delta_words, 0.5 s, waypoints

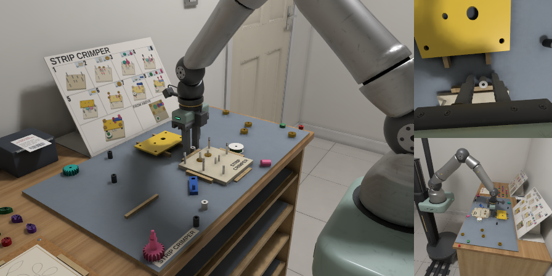R -39 458 912, 0 100 0, 57 0 82, 31. Base. Camera 486, 1 43 90, 100 -1 0

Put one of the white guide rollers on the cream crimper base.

R up 4 tipaway 0 close 31
